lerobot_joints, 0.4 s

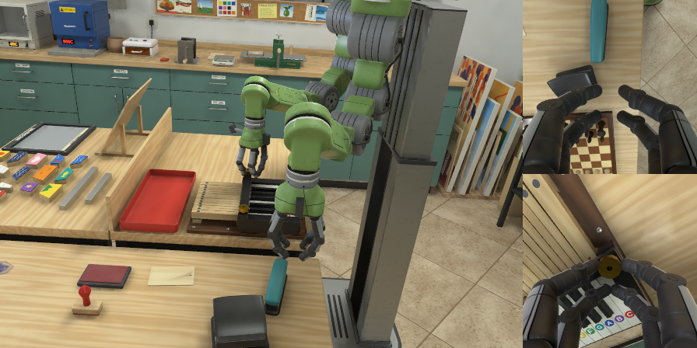R joints -44 -17 63 63 127 139 -69, 365 80 88, 0 0 -100, -50 -87 0, 24, tips 18 -20 146, 18 20 146, -18 8 147, -18 -6 147. L joints 65 -10 75 52 67 -156 -3, 265 585 172, 0 0 -100, -100 10 0, 18, tips 19 17 147, 18 -17 146, -18 -17 146, -18 17 146. Torso joints 764. Base. Camera 345 1278 677, -1 -90 -45, -100 -2 6
{"right_j1.pos": -44.2, "right_j2.pos": -17.3, "right_j3.pos": 62.6, "right_j4.pos": 63.3, "right_j5.pos": 126.5, "right_j6.pos": 139.3, "right_j7.pos": -69.3, "right_grip.pos": 19, "right_thumb_x.pos": 18.4, "right_thumb_y.pos": -19.6, "right_thumb_z.pos": 145.9, "right_index_x.pos": 18.4, "right_index_y.pos": 20.5, "right_index_z.pos": 146.3, "right_middle_x.pos": -18.4, "right_middle_y.pos": 7.8, "right_middle_z.pos": 146.8, "right_ring_x.pos": -18.4, "right_ring_y.pos": -5.9, "right_ring_z.pos": 147.4, "left_j1.pos": 64.6, "left_j2.pos": -10.5, "left_j3.pos": 74.7, "left_j4.pos": 51.5, "left_j5.pos": 66.8, "left_j6.pos": -155.8, "left_j7.pos": -3.3, "left_grip.pos": 15, "left_thumb_x.pos": 18.6, "left_thumb_y.pos": 17.3, "left_thumb_z.pos": 146.5, "left_index_x.pos": 18.4, "left_index_y.pos": -17.2, "left_index_z.pos": 146.3, "left_middle_x.pos": -18.4, "left_middle_y.pos": -17.4, "left_middle_z.pos": 146.3, "left_ring_x.pos": -18.4, "left_ring_y.pos": 17.3, "left_ring_z.pos": 146.1, "t1.pos": 764.1, "forward.pos": 0.0, "left.pos": 0.0, "turn_left.pos": 0.0}

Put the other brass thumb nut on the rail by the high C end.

{"right_j1.pos": -43.7, "right_j2.pos": -9.2, "right_j3.pos": 51.7, "right_j4.pos": 68.6, "right_j5.pos": 122.6, "right_j6.pos": 144.7, "right_j7.pos": -21.4, "right_grip.pos": 7, "right_thumb_x.pos": 19.3, "right_thumb_y.pos": -16.6, "right_thumb_z.pos": 144.9, "right_index_x.pos": 18.4, "right_index_y.pos": 17.6, "right_index_z.pos": 145.3, "right_middle_x.pos": -18.4, "right_middle_y.pos": 5.4, "right_middle_z.pos": 146.4, "right_ring_x.pos": -18.4, "right_ring_y.pos": -4.9, "right_ring_z.pos": 146.4, "left_j1.pos": 64.6, "left_j2.pos": -10.5, "left_j3.pos": 74.8, "left_j4.pos": 51.5, "left_j5.pos": 66.8, "left_j6.pos": -155.9, "left_j7.pos": -3.3, "left_grip.pos": 15, "left_thumb_x.pos": 18.6, "left_thumb_y.pos": 17.6, "left_thumb_z.pos": 146.5, "left_index_x.pos": 18.4, "left_index_y.pos": -17.7, "left_index_z.pos": 146.2, "left_middle_x.pos": -18.4, "left_middle_y.pos": -17.4, "left_middle_z.pos": 146.2, "left_ring_x.pos": -18.4, "left_ring_y.pos": 18.1, "left_ring_z.pos": 146.3, "t1.pos": 764.1, "forward.pos": 0.0, "left.pos": -0.1, "turn_left.pos": 0.0}
